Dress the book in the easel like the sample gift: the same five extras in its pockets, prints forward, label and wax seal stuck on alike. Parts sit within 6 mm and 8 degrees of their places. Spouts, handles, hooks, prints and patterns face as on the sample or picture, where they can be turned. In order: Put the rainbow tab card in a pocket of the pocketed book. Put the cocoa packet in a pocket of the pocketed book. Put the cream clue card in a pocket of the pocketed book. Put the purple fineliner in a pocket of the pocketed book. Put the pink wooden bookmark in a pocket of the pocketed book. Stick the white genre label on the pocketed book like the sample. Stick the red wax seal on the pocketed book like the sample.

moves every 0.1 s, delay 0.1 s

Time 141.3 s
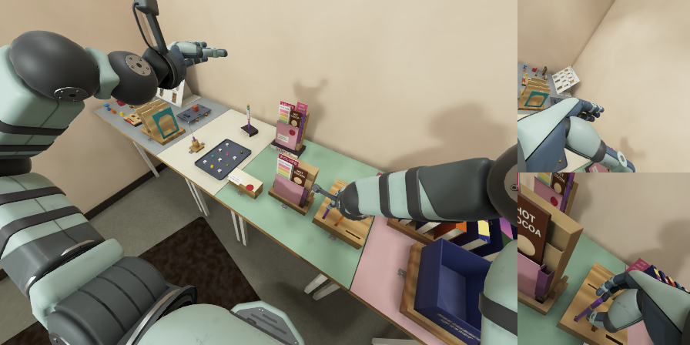C548 R562629329483597517572500569025t512520605i520558605m505558605r491534555e557525267 L474530364581508558559490420081t513510603i518411604m503411605r489410602e396548295

Rt500503500i499498500m499498500
Rt500505500i499496499m499496499
Rt500505500i499496499
Rt500506500i499496499m499496499
Rt501506499i500497499m499496498
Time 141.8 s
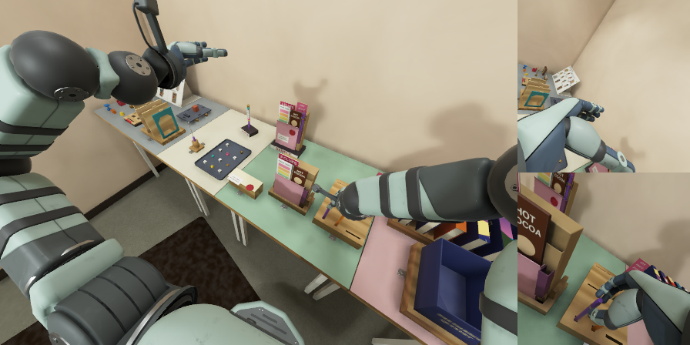C548 R562629329483597517572500569017t512525605i519554604m504554604r491534555e557525267 L474530364581508558559490420081t513510603i518411604m503411605r489410602e396548295

Rt501506499i500497499m499496498
Rt501506499i500497500m500496499
Rt501505499m500497499
Rt501505499i499497500m500497499
Rt501506499i499496499m500497499
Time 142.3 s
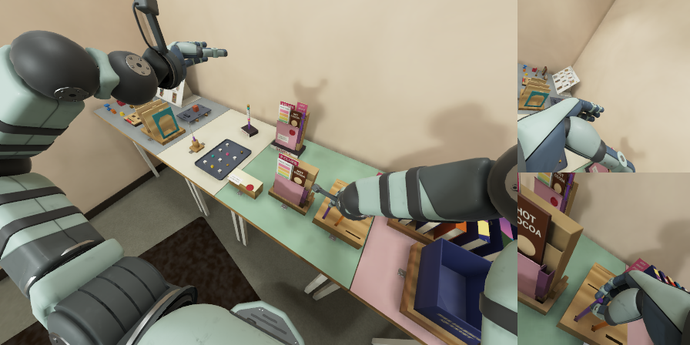C548 R562629329483597517572500569005t514532604i519551604m504549602r491534555e557525267 L474530364581508558559490420081t513510603i518411604m503411605r489410602e397548295

Rt500506499m500497499
Rt500507498m500497499
R500499499t500508497
R500490499
R501479499i500496498
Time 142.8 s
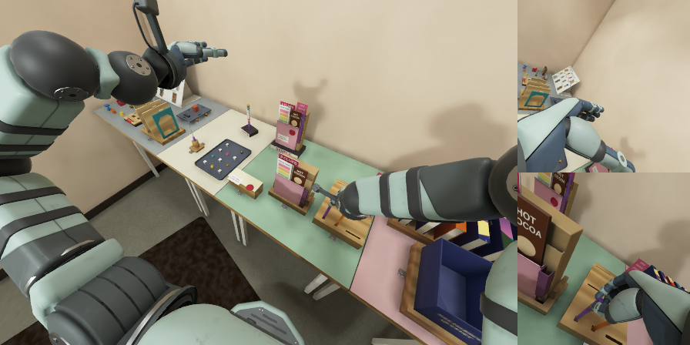C548 R562628329483597517572500569001t513534604i518551604m503546601r491534555e557524267 L474530364581508558559490420081t513510603i518411604m503411605r489410602e396548295

R500472499
R499469499
R495465501500500499500
R489462505500500498500
R482459508500500497500
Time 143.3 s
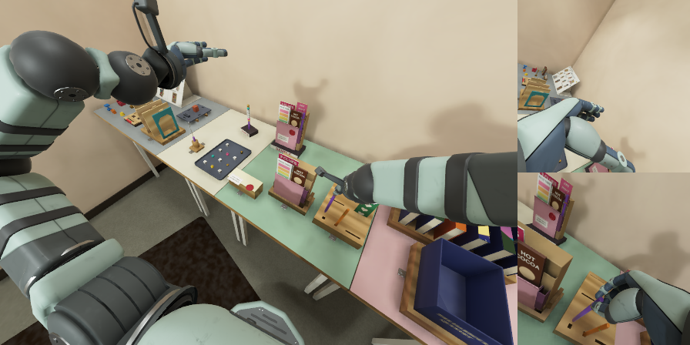C548 R560611330484597517572500569001t513535603i519551604m503546601r491534555e556516257 L474530364581508558559490420081t513510603i518411604m503411605r489410602e396548295

R476458511500500497500e488491487
R474462514500501497500e495497496
R475470515e494501503
R478483515500500499500e492505509
R482494514e493509512
